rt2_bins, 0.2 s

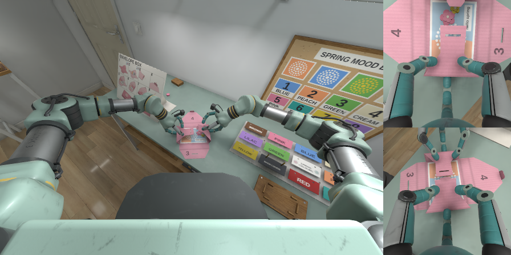R 527 -76 82, 5 71 -70, 84 -41 -35, 49, tips 0 -25 147, 22 13 146, -40 23 147. L 531 69 38, 3 -47 -88, -83 -50 24, 45, tips 0 31 146, 26 -15 146, -26 -15 146. Base. Head 0 52. Camera 102 -1 620, 61 0 -79, 0 -100 0

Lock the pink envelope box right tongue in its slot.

0 128 133 130 128 128 128 167 128 128 128 128 128 128 128 128 128 128 127 127 131 128 128 174 128 128 128 129 128 128 128 128 128 128 128 128 128 128
